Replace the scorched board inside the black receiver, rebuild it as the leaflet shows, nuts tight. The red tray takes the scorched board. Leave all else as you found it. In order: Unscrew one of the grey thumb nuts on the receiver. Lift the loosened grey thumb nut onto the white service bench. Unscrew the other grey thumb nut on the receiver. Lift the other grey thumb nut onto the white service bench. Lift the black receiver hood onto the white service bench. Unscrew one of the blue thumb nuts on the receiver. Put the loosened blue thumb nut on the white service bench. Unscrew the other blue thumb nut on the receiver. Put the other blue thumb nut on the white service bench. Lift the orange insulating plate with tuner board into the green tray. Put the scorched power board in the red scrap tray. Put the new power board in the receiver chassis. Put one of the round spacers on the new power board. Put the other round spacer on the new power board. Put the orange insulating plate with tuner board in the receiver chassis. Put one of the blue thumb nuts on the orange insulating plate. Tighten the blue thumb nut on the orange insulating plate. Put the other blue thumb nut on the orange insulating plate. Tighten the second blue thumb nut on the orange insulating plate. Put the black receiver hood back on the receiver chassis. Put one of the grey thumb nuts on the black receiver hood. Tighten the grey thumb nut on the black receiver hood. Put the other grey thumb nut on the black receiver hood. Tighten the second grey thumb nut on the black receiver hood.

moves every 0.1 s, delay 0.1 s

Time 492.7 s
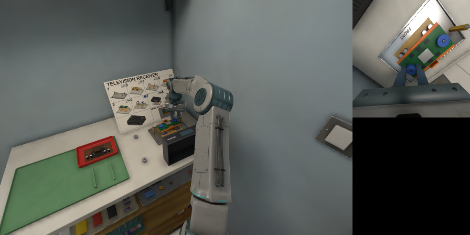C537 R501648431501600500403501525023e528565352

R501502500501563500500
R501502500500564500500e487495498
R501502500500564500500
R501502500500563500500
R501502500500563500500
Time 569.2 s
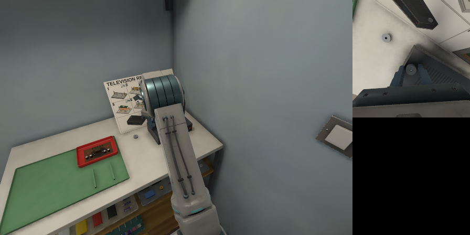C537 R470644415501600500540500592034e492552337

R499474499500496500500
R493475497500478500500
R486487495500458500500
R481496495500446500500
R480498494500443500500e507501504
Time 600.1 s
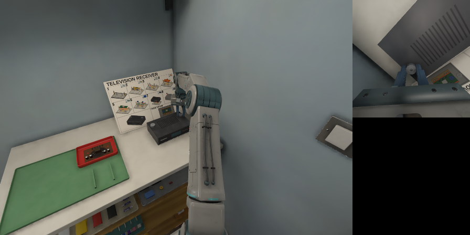C537 R509644438501600500402500521023e521566353

R499499498500562501500
R499499498500562501500
R498499498500562501500
R498499498500563501500
R498499499500563500500
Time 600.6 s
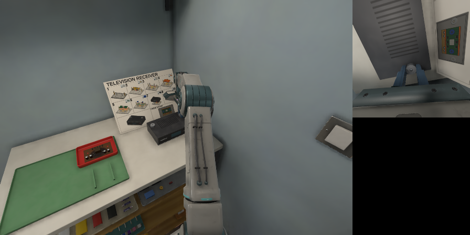C537 R509644438500600500461500592023e516566353

R498499499500562500500
R498499499501562500500e490499499
R498499499501562500500
R498499500501558500500
R498499500501538500500
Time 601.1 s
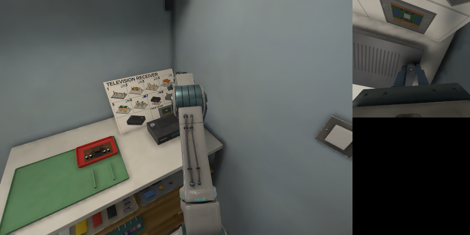C537 R509644438501600500570500571023e510565352

R498499500501516500500
hold
R498499500500500500500
hold
hold
hold
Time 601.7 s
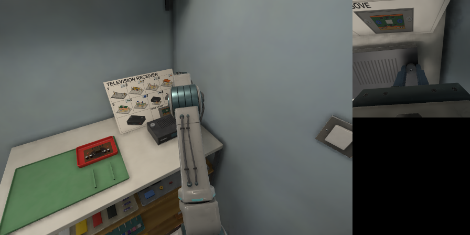C537 R509644438501600500585500552023e507566352

R498499500500475500511
R498499500500452500500
R500499500500438500500
R501500500500437500500
R500501500500437500500
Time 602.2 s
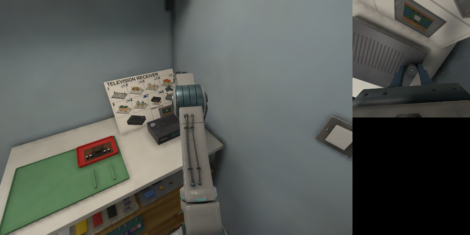C537 R509644438500600500539500592034e510565352

R500501500499438500500
R500500500499438500500
R500500500500438500500e516502502
R500500500500438500500
R501500500500438500500
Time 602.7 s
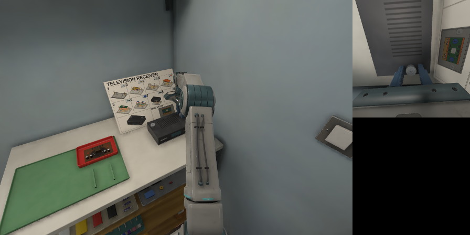C537 R509644438500600500437500578034e517565353

R500500500500437500500
R500499499500437500500
R500500499499438499500
R500500500499438499500
R500501500500438500500
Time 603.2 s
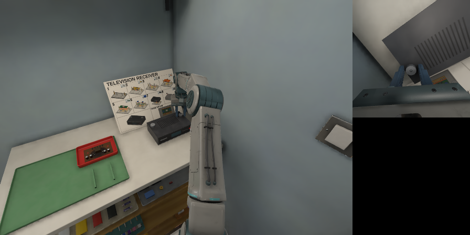C537 R509644438501600499402501482034e523567353

R500500500500438500500e515505502
R500500500500438500500
R500500501500437500500
R500500500500437500500
R500500500500438499500
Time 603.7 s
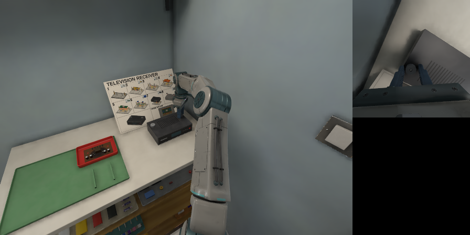C537 R509644438500600500470500405034e529569354

R500500500500438499500
R500500500499438500500
R500500500499438500500e512509503
R500500500500438500500
R500500500500437500500
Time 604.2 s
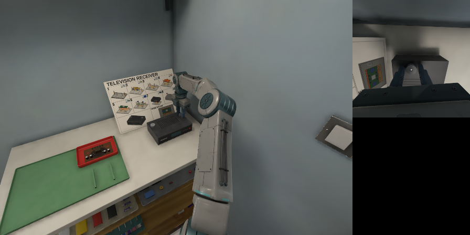C537 R509644438501600500569499428034e534573356

R500500499500441500500
R500500500500462500500
R500500500500488500486
R500500500500520500500
R499501500500544500500
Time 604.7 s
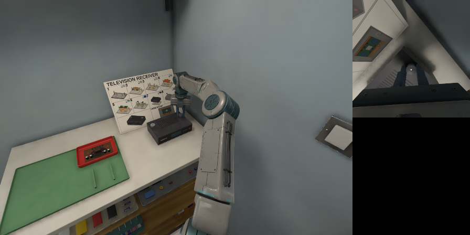C537 R509644438501600500598499482024e537575356

R499501500500558500500e493496499
R500501500500561500496
R500501500500560500500
R500501500500560500500
R500500499500560500500
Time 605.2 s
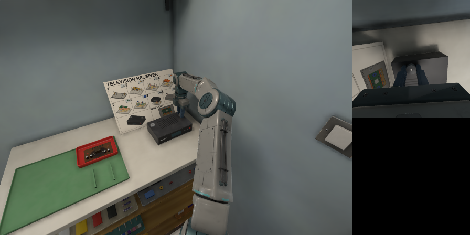C537 R509644438501600499540499408024e533572356

R500500499501561500500
R500500499501561500500
R500500499500560500500
R500500499500560500500e492497499
R500500499500560500500
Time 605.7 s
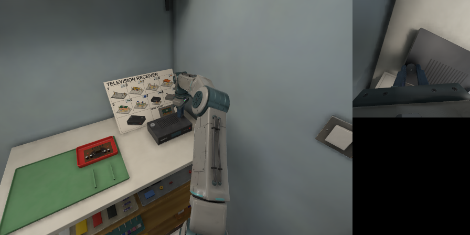C537 R509644438501600500450500414024e528569354

R500500499500560500500
R499500499500560500500
R499500498500561500500
R499500498500561500500
R499500498500560500500
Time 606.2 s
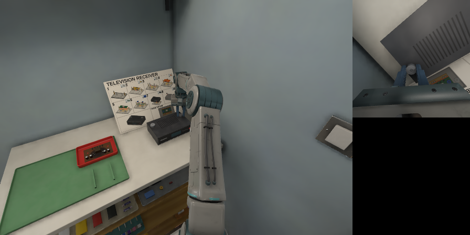C537 R509644438500600500400500499023e522567354

R499500499500560500500
R499500499500561500500
R499500499500560500500e491497498
R500500500501551500500
R501500500501541500500
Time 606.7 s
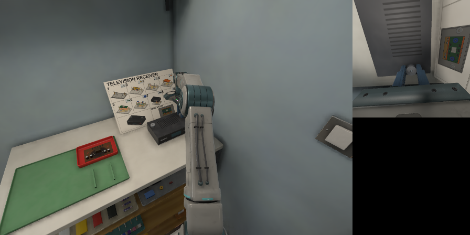C537 R509644438500600499456501590026e516566353

R500500500500535500494
R500500499500533501500
R501500499500533500500
R501500499500533500500
R500500499500534500500
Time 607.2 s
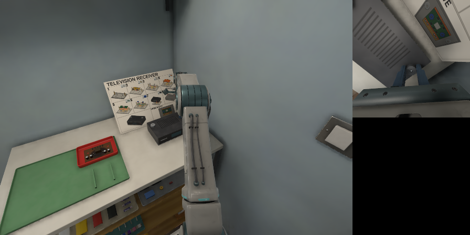C537 R509644438500600500514500599025e513565352

R500500499500532500500
R500500499499521500500
hold
hold
R500500499500500500500
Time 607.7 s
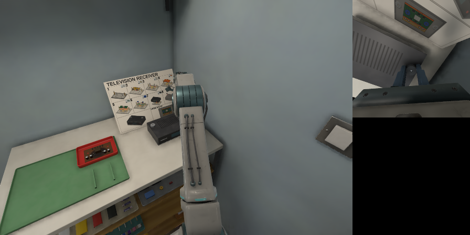C537 R509644438500600500547500588025e510566353

hold
hold
R500500499500515500500
R500500499500527500500
R500500499500523500500
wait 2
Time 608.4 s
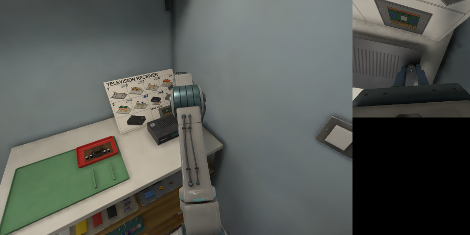C537 R509644438500600500568500573024e509566352

hold
R500500498500501500510
hold
R500499499500500500500
hold
hold
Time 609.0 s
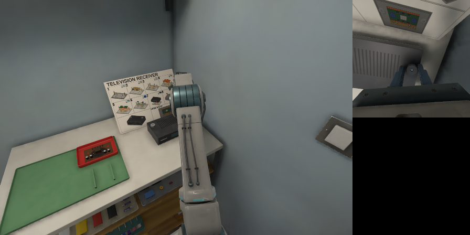C537 R509644438500600500569500573034e508565352

hold
R500488500
R500475500
R500466498500499500500
R500467493500496500540
R501471482500488500540
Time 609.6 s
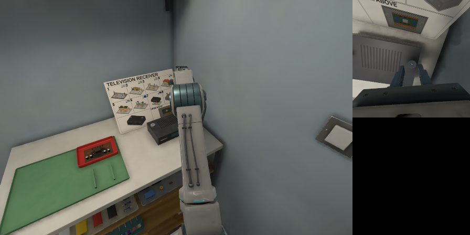C537 R509635438500600500568500573034e509563351

R502474469500479500540e508466471
R503476458500472500537e511460462
R503477453500469500500
R502478450499468500500
R502479451499468499500
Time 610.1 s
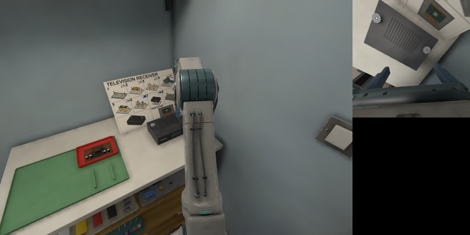C537 R510622420500600501533499594110e512547336

R502480455499470500500
R502483461499474500500
R502489476499484500500
hold
R500500500
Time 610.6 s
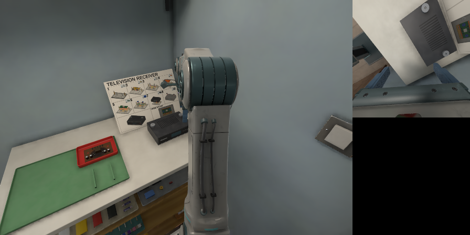C537 R510614402500600500492500600110e515534317

hold
hold
hold
hold
hold
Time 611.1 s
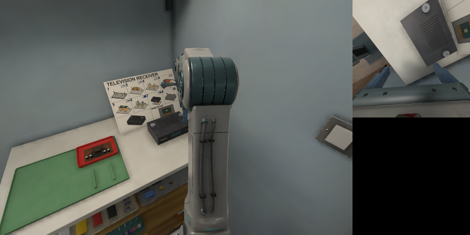C537 R510614402500600500492500600110e515534317

hold
hold
hold
hold
hold
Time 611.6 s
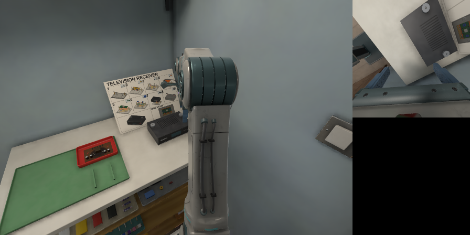C537 R510614402500600500492500600110e515534317

done
